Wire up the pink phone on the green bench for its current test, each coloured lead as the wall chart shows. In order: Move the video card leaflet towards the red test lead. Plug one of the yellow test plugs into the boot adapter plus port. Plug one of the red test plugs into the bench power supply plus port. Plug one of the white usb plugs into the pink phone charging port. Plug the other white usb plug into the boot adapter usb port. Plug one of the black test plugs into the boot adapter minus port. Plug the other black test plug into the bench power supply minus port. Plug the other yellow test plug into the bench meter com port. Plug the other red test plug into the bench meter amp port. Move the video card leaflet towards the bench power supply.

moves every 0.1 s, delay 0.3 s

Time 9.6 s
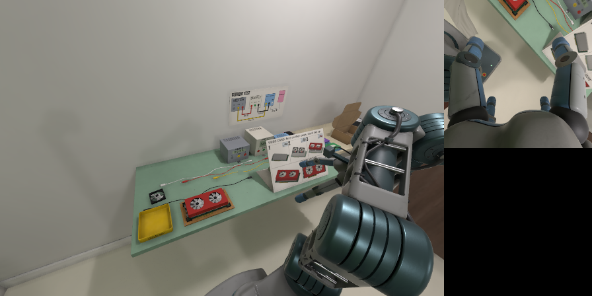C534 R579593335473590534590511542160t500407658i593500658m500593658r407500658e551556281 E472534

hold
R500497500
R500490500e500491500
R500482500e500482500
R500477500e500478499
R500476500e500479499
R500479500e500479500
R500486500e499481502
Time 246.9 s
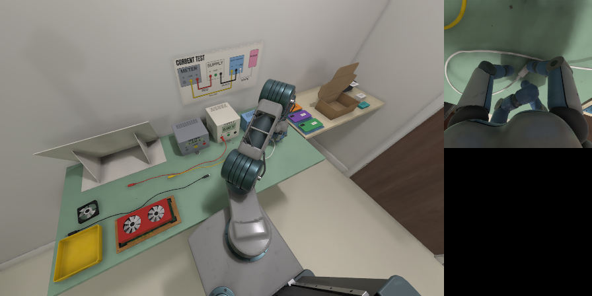C551 R581678410500599489600500506026t500476658i536500657m500522657r524500599e547575367 E472551

R500501500
R500501500500500500500
hold
hold
hold
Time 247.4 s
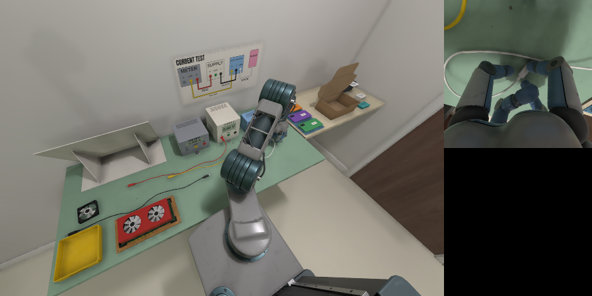C551 R581678410500600491600500506026t500476658i536500657m500522657r524500599e547574366 E472551

R500500500499500500500
hold
hold
hold
hold
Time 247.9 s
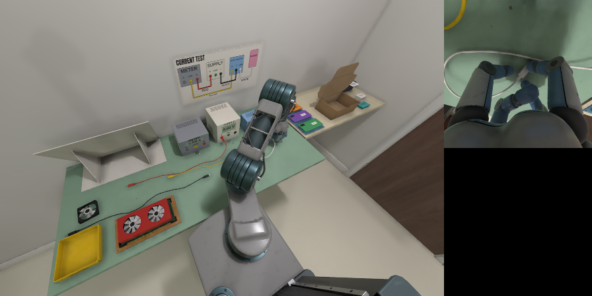C551 R581678410500600491600500506026t500476658i536500657m500522657r524500599e547574366 E472551

hold
hold
Rt500503500m500498501
Rt500510501m500493500
Rt500511500m500493500
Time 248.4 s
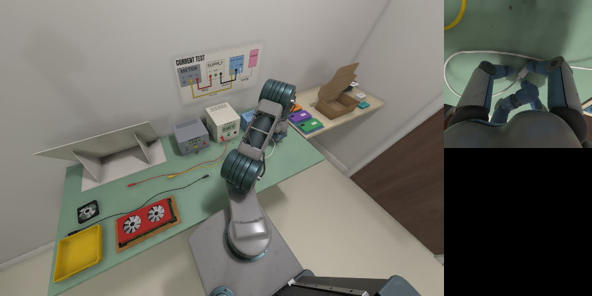C551 R581678410500600491600500506026t500476658i536500657m500522657r524500599e547574366 E472551

Rt500510499m500493500
Rm500492499
Rt500504499m500491497
Rt500504499m500490497
Rt500506499m500489496
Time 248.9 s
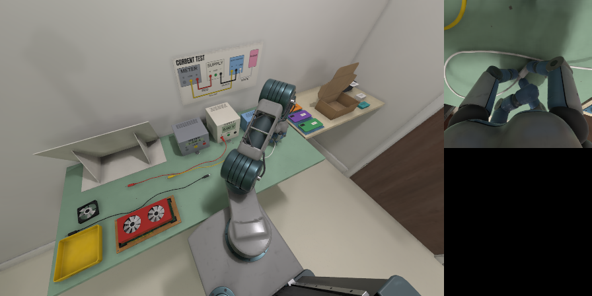C551 R581678410500600491600500506006t500488658i536500657m500514657r524500599e547574366 E472551

Rt500507498m500489495
Rt500508497m500486493
Rt500508495m500485492
Rt500508494
hold
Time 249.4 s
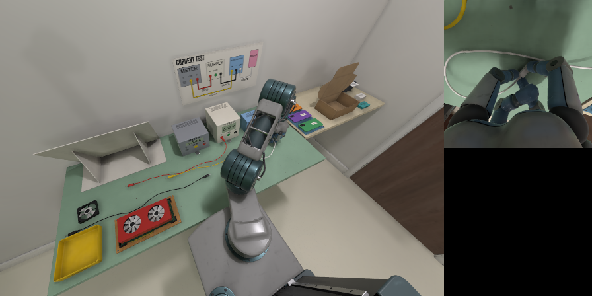C551 R581678410500600491600500506001t500490659i536500657m500511658r524500599e547574366 E472551

hold
R500496500
R500491500
R500488500t500501500m500495496
R500488500t500502500m500493495
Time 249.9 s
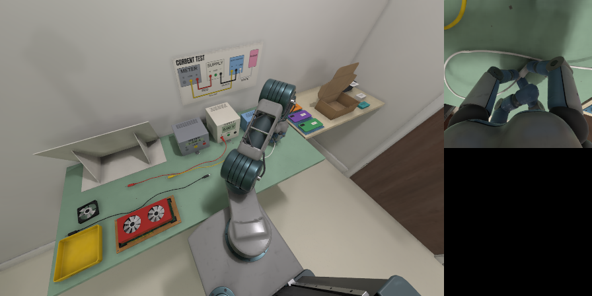C551 R581678410500600491600500506001t500489658i536500657m500509657r524500599e547574366 E472551

R500488500499500500500t500504499m500492494
R500489500t500507498m500489493
R500493500t500509496m500486492
Rt500510494
hold
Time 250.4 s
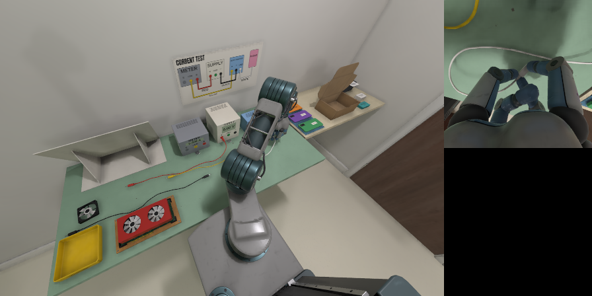C551 R581672410500599490600500506001t500488659i537500657m500509656r524500599e546572365 E472551

hold
hold
Rt500502499i494500500m500496498
Rt500503498m500493497
Rt500505498m500490496
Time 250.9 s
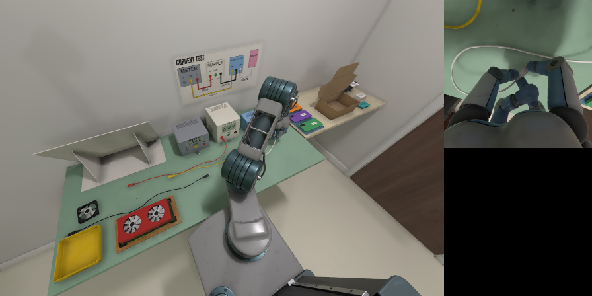C551 R581671410500599490600500506000t500489658i537500657m500508656r524500599e546571364 E472551

Rt500507497i496500500m500489495
Rt500510496i494500500m500488494
Rt500512494i493500499m500486492
hold
hold
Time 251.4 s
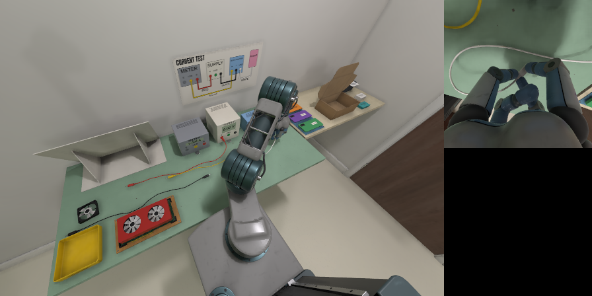C551 R581671410500599490600500506001t500488659i533500658m500508656r524500599e546571364 E472551

hold
Rt500503498m500495496
Rt500505497i491500497
Rt500506496i488500496m500494496
Rt500508495i486500495m500490494
Rt500510495i485500495m500487493
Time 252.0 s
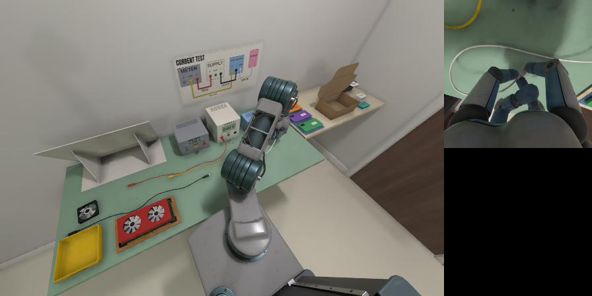C551 R581671410500599490600500506001t500488659i532500659m500508656r524500599e546571364 E472551

Rt500511495m500486492
hold
hold
hold
R499499502503498502500
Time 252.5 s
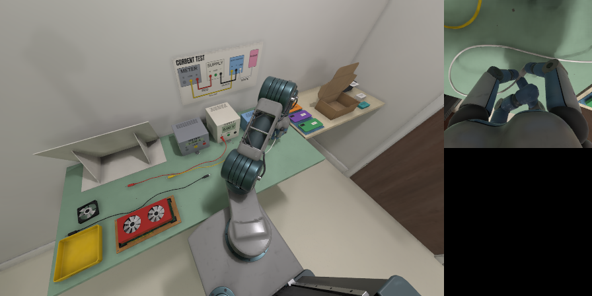C551 R581671410500599490600500506000t500489658i531500659m500508656r524500599e546571364 E472551

R498499504507496503500
R498498505510495505500
R496498506512493507500
R496498507513492508500
R497498507514492508500
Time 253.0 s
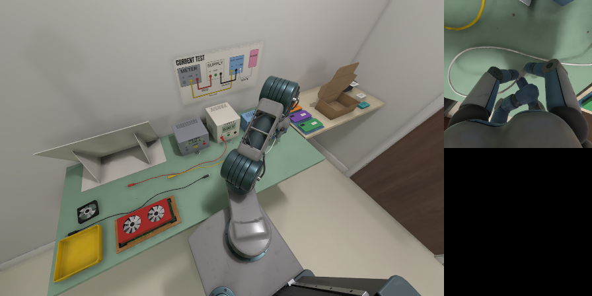C551 R580671412498600496599503510000t500489658i531500659m500508656r524500599e547570363 E472551

R497498507515492509500
R496499507515492509500
R496498508515491509500
R496498508514491509500
R497499508514492508500
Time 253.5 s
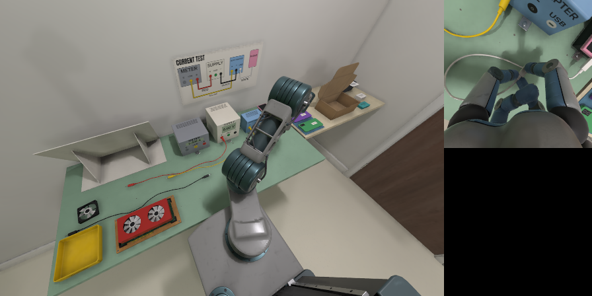C551 R578670416483597519596512526000t500489658i531500659m500508656r524500599e553568356 E472551

R497499508513493508500
R495500509511494507500
R495502512508496505500
R493505515
R493505515502499501500
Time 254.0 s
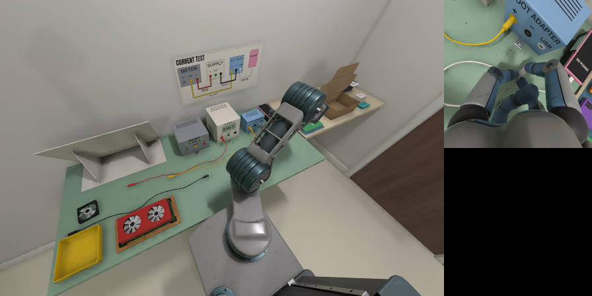C551 R575669421466586537589517543000t500489658i531500659m500508656r524500599e563571353 E472551

R495503509
R498501503
hold
hold
R498499504500500502500
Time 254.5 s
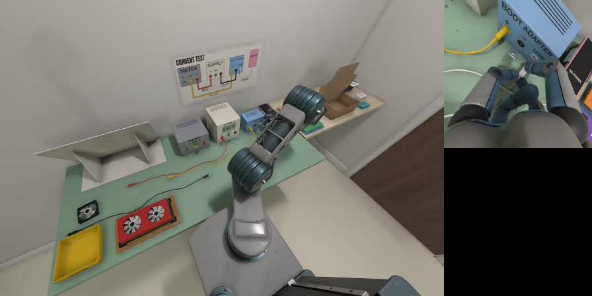C551 R572671427462583541587517546000t500489658i531500659m500508656r524500599e566575356 E472551

R495498507499501504500
R495499508499501504500
R496501507500500503500
R498502505
R499504504
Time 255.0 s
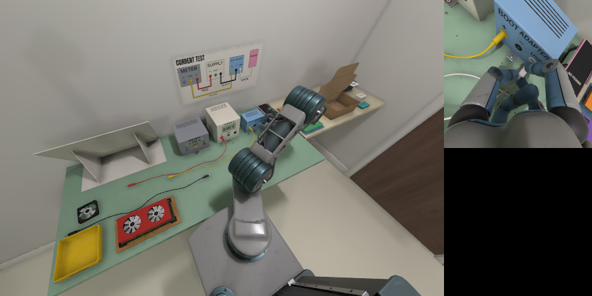C551 R571670429459582541587521546000t500489658i531500659m500508656r524500599e567576357 E472551

R499504503
R500504502
R500503502
R499502503
R498501503
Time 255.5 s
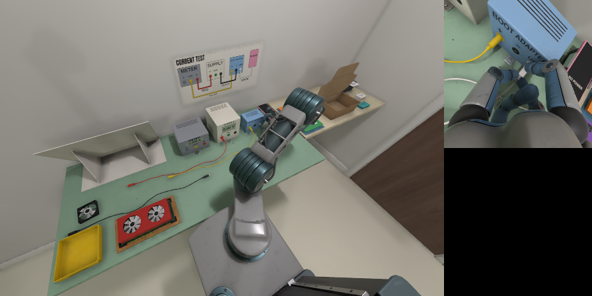C551 R570672432457581541586522546000t500489658i531500659m500508656r524500599e568579359 E472551

R498500504t500502499i496500498m500496498
Rt500503499i494500497m500494498
R497500504m500491496
Rt500506498i491500496m500489495
Rt500508497i489500496m500488494
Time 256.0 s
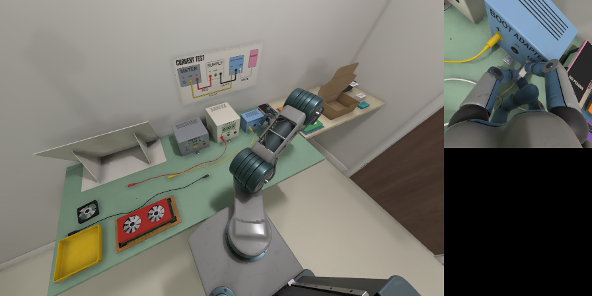C551 R570672433457581541586522546001t500489658i531500659m500509656r524500599e568579360 E472551

Rt500510495i487500495m500487492
hold
hold
R498499502
R499500500
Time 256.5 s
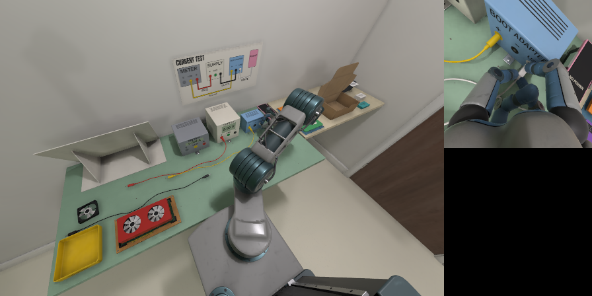C551 R570672433457581541586522546000t500489659i531500658m500508656r524500599e568579360 E472551

hold
R500501499
hold
hold
hold
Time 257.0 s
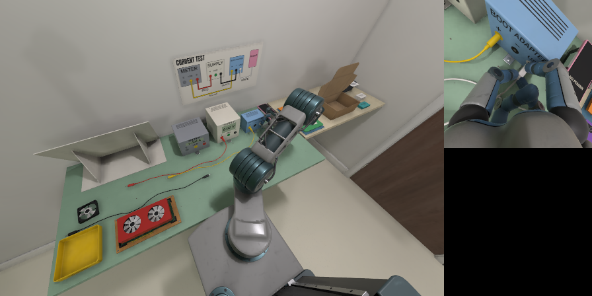C551 R570672432458581541586522546000t500489658i532500658m500508656r524500599e568579360 E472551

hold
R500500501
R500500502
R499502504
R498502505
hold
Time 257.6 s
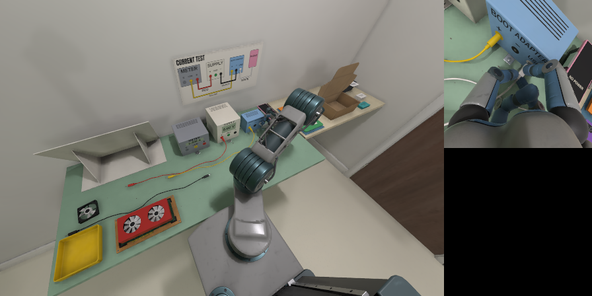C551 R570672432457581541586522546000t500489658i526500656m500508656r524500599e569579360 E472551

R497501503
R497501503
hold
hold
R498501502
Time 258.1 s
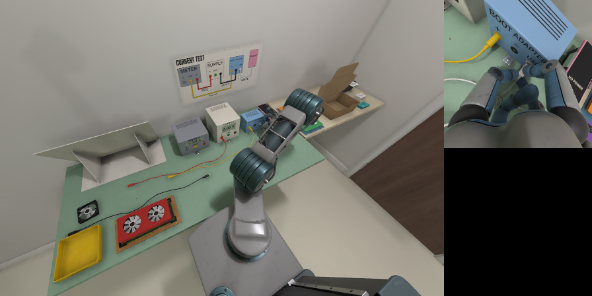C551 R570672433457580541586522546000t500489658i525500656m500508656r524500599e569580360 E472551

R499501501
R499500501501500498500
R499500501502500495500
R498500501503500492500
R498500501504500490500
R499501501504500490500
R499501501504500492500e483494496
hold
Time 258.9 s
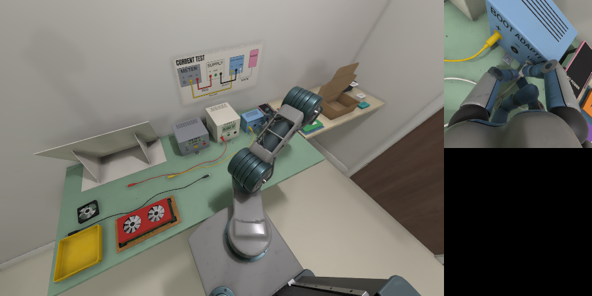C551 R570672433462582544587515546000t500489658i525500655m500508656r524500599e565577359 E472551

R500501501500500498500
R500501501
hold
hold
hold
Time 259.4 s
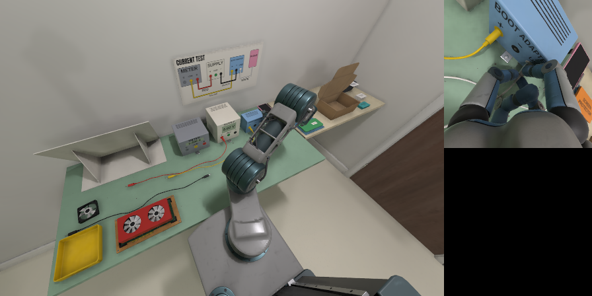C551 R570672433471583548588504547000t500489658i524500655m500508656r524500599e559574357 E472551

R499501502
R499501503
R498501504
R497501505
R497500506
R497500507
hold
R497501506
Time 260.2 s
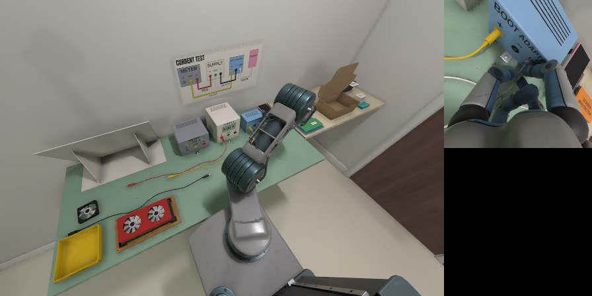C551 R570672433471583548588504547000t500489658i524500655m500508656r524500599e559574358 E472551

hold
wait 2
R496500507
R495500508
R495500508t500502499i506500503m500497498
Rt500503498i509500504m500494497
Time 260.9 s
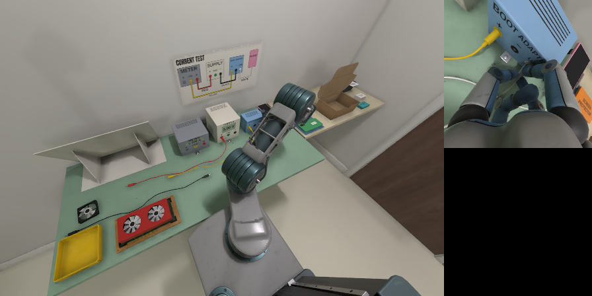C551 R570672433471583547588504547000t500489658i524500655m500508656r524500599e559574358 E472551

Rt500505497i510500504m500492496
Rt500508496i509500503m500489494
Rt500510495i501500500m500488493
Rt500512495i496500499m500487492
R495500507504500502500
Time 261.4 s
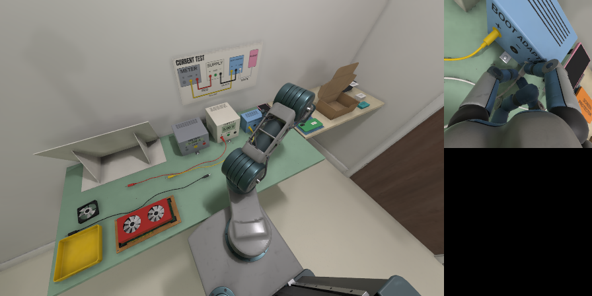C551 R570672434472584547588504547001t500488658i531500658m500508656r524500599e558574358 E472551

R496500506506500503500t500503499i497500499m500496499
R497500505505500503500t500505498i499500499m500494497
R496499506504500503500t500506497m500491496
R496499508t500508496m500489494
R496499509t500510495m500487492
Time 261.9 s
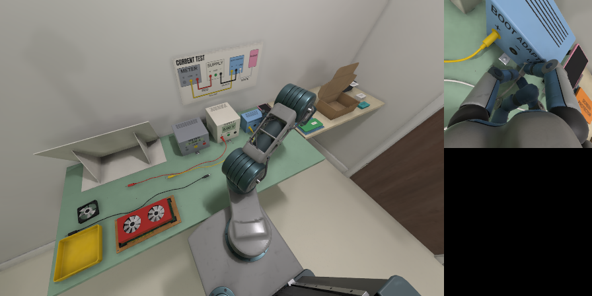C551 R569672434470581550588504546000t500489658i529500658m500508656r524500599e560575358 E472551

R494499509t500511493m500485491
hold
hold
Rt500503500m500497499
Rt500505500m500495498
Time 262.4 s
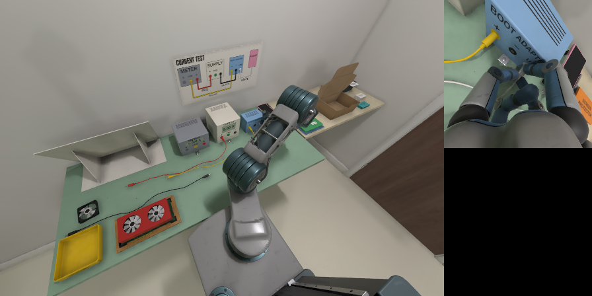C551 R569672434468579552588506546000t500489658i528500657m500508656r524500599e561576358 E472551

Rt500508499m500493496
R495499507t500510497m500491495
R497499505t500511495m500489493
R498499504t500512493m500487492
R500499502
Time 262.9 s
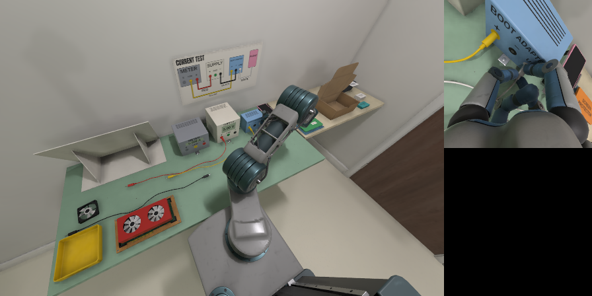C551 R569672434468579552588506546001t500489659i528500657m500508656r524500599e561576358 E472551

R501499500
R503499499
R502499499
hold
Rt500500499m500494497
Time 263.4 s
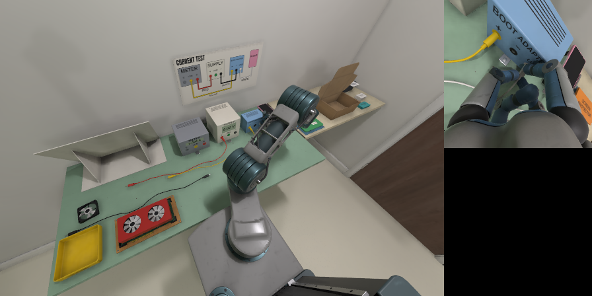C551 R569672433468579553588505547000t500490658i528500657m500509656r524500599e562575357 E472551

Rt500500497m500491495
Rt500501496m500487493
R500500501t500504496m500486492
R498500503t500507496m500486491
R497499505t500510497i501500501
R496499506
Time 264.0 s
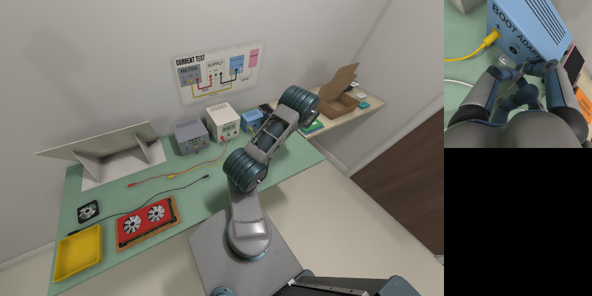C551 R570672433468578553588505547000t500488657i528500657m500507655r524500599e562575357 E472551

R495499506t500503501m500502501
Rt500505500
R496500504t500507500m500503502
R498500502t500508498m500501501
Rt500507496m500498499
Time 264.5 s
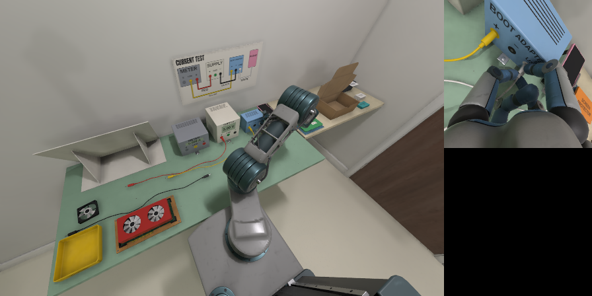C551 R570672434468579553588505546000t500488658i529500658m500505654r524500599e562576358 E472551

Rt500505494m500495497
R499499503
hold
hold
R500500502
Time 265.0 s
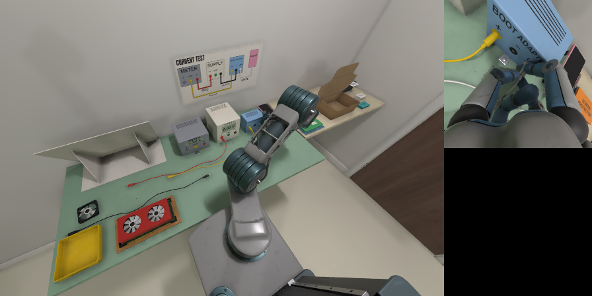C551 R569672434468579553588505547000t500492657i529500658m500508656r524500599e562575357 E472551

Rt500490500i503500500m500507500
Rt500491499i505500500
Rt500491498i506500500
Rt500489499i503500501m500507500
Rt500496501m500508501
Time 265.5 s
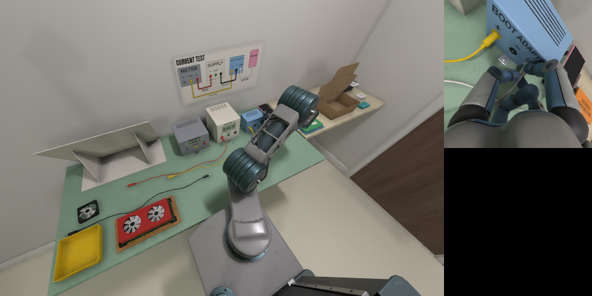C551 R570672434468579553588505547000t500490656i530500658m500508655r524500599e562575357 E472551

Rt500501502i503500502m500508502
Rm500505501
Ri504500503
Rt500501500i504500502
R499500501
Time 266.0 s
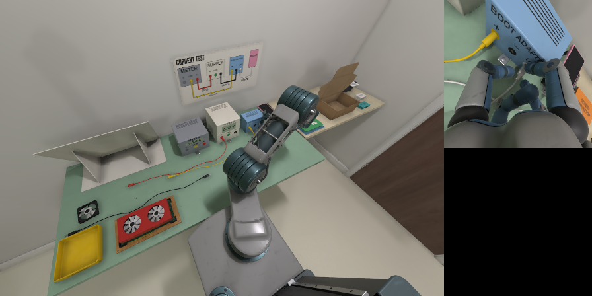C551 R570672434468578553588505547022t500478656i531500658m500520656r524500599e562575357 E472551

Ri505500500
hold
Ri506500499
R499498500t500489501i499500499m500508501r487500530
R501491496t500477502i512500500m500520501r444500556
R504483491t500477501i518500500m500521501r434500552
R509476483i516500500
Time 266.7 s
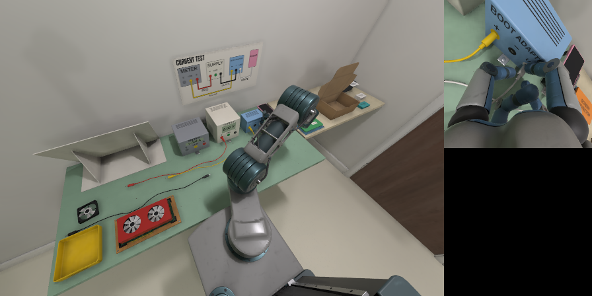C551 R569672434468578553588505547023t500480656i531500657m500523657r523500600e562575357 E472551

R510473477i508500500r471500509
R500476470497505498500i501500500r488500502
R486482465495510497500i498500500
R471491466494513496500
R465499470493515496500
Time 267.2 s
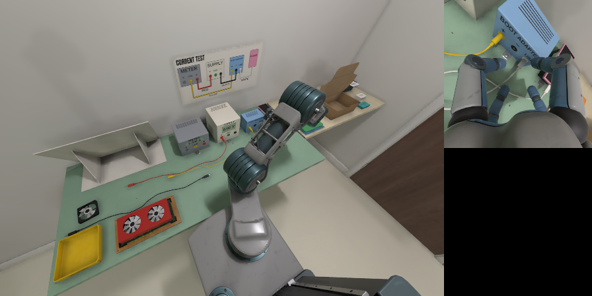C551 R573662426469579553589504545070t500455657i547500657m500544658r458500657e560569351 E472551

R463503472492517497500
R462503472491517497500
R462502472491517498500
R462501473491517500500
R462500473491517501500
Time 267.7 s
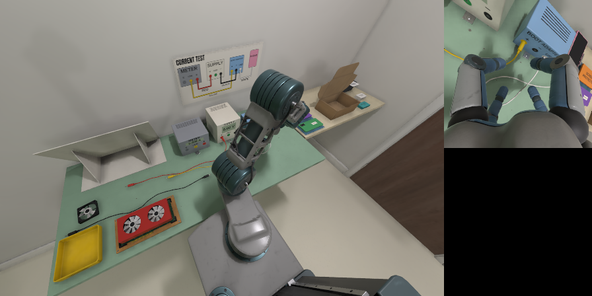C551 R557659409488586550598502520071t500455657i545500657m500545658r455500657e536555338 E472551

R463500474491517502500
R463500474491517502500
R462500474491516502500
R462500474492516503500
R463500475492516503500e473500480
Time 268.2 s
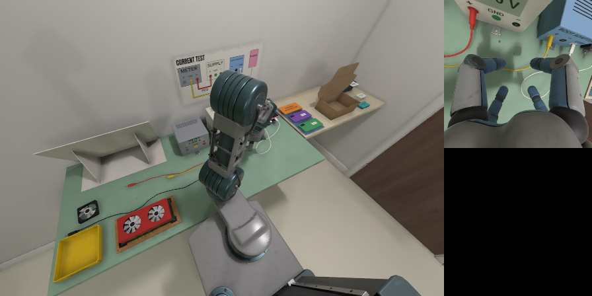C551 R538659394500593538599504488071t500455657i545500657m500545658r455500657e512549327 E472551

R463500475491516503500
R463500474491516502500
R464500475491517502500
R464500475492517503500
R463502475492516503500
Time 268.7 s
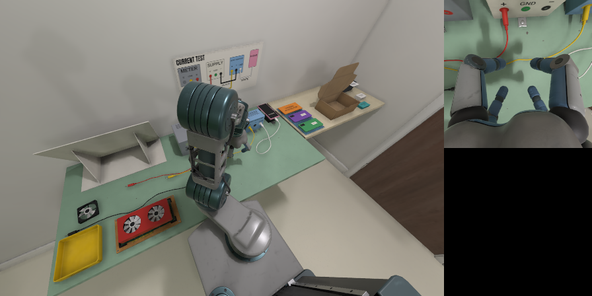C551 R518659380505597523591505458071t500455657i545500657m500545658r455500657e497548315 E472551

R464504474492516503500
R466507476493516504500
R468509477494515505500
R471510479495513505500e490503496
R474511481496512505500e490504496
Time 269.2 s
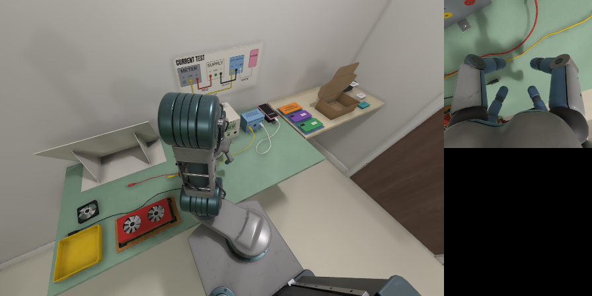C551 R498660366505600507573501432071t500455657i545500657m500545658r455500657e489548308 E472551

R475512480496511504500e493504497
R477512483497511504500
R480511485497510504500
R484508488498508504500
R491504493
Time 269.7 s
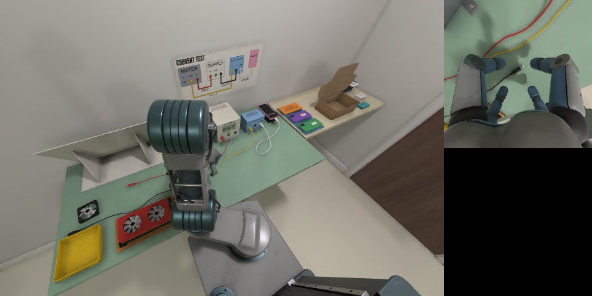C551 R483666355497600498555500416071t500455657i545500657m500545658r455500657e485550305 E472551

hold
hold
R500500500
Rt500511500m500490500r510500500
Rt500513502m500494502r506500502
Rt500513501m500494502r515500496
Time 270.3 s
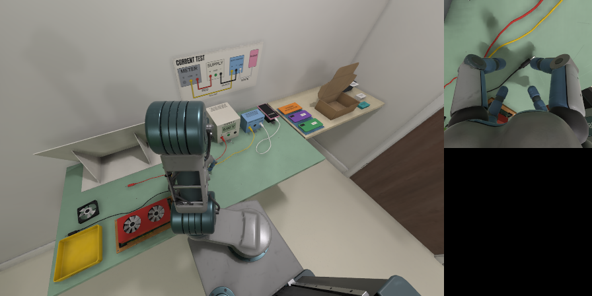C551 R477669350493600496547500412071t500455657i545500657m500545658r455500657e484550305 E472551

Rt500514499m500492501r516500495
Rm500490499r515500495
Rt500506499m500489499r515500494
Rm500489498r514500493
Rr514500492
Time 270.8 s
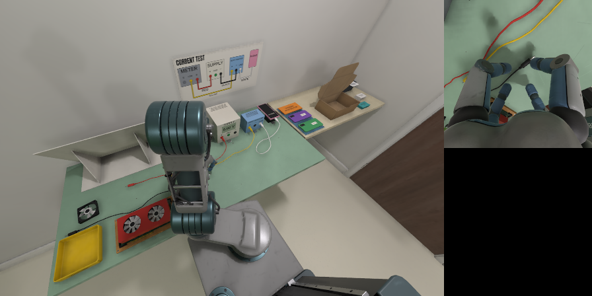C551 R477669350493600496547500412046t500472658i545500657m500537660r469500655e484550305 E472551

Rr513500492
Rr513500491
Rr512500491
Rr512500490
Rr511500489
